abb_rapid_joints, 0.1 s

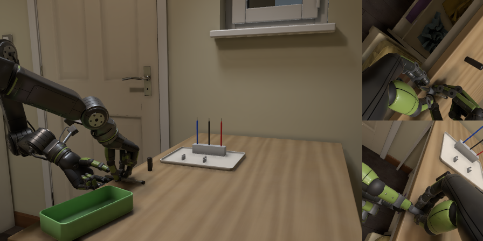R joints 86 0 -119 59 -54 30 144, 527 113 14, -1 0 -100, 25 97 0, 5, tips 13 34 124, 22 55 125, 4 54 124, -11 43 56, -22 42 51. L joints 0 12 -35 111 151 63 24, 487 116 13, 99 -16 1, -6 -33 94, 20, tips 15 -29 124, 23 -64 126, 6 -65 125, -10 -41 66, -21 -40 59. Torso joints 369. Base. Camera 929 -666 317, -27 95 -17, 96 27 -2
T_ROB_R: MoveAbsJ [86.1,0.2,-118.7,58.8,-54.0,30.3,143.9], vmax, fine, tool0;
T_ROB_R: g_MoveTo 5.5;
T_ROB_R: Set_thumb [13.4,34.1,124.1];
T_ROB_R: Set_index [21.5,54.6,125.1];
T_ROB_R: Set_middle [3.9,54.5,123.6];
T_ROB_R: Set_ring [-10.6,42.9,55.7];
T_ROB_R: Set_little [-22.4,41.7,50.6];
T_ROB_L: MoveAbsJ [-0.2,11.6,-34.5,111.0,150.9,62.9,23.7], vmax, fine, tool0;
T_ROB_L: g_MoveTo 20.1;
T_ROB_L: Set_thumb [15.0,-29.4,124.5];
T_ROB_L: Set_index [23.3,-64.4,125.5];
T_ROB_L: Set_middle [6.4,-64.6,125.1];
T_ROB_L: Set_ring [-9.6,-40.6,65.9];
T_ROB_L: Set_little [-21.5,-39.5,59.1];
Set_torso [368.8];
Set_base [0.0,0.0,0.0];

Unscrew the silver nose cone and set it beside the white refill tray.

T_ROB_R: MoveAbsJ [84.8,0.1,-118.7,58.1,-54.0,30.2,143.0], vmax, fine, tool0;
T_ROB_R: g_MoveTo 0.0;
T_ROB_R: Set_thumb [19.1,65.6,110.3];
T_ROB_R: Set_index [20.6,38.8,118.6];
T_ROB_R: Set_middle [4.9,43.4,118.3];
T_ROB_R: Set_ring [-10.8,43.1,55.6];
T_ROB_R: Set_little [-22.1,41.7,50.5];
T_ROB_L: MoveAbsJ [-0.2,11.6,-34.5,110.9,150.9,62.8,23.7], vmax, fine, tool0;
T_ROB_L: g_MoveTo 20.4;
T_ROB_L: Set_thumb [15.0,-29.5,124.7];
T_ROB_L: Set_index [23.2,-64.3,125.5];
T_ROB_L: Set_middle [6.3,-64.4,124.9];
T_ROB_L: Set_ring [-9.6,-40.6,66.1];
T_ROB_L: Set_little [-21.3,-39.5,59.1];
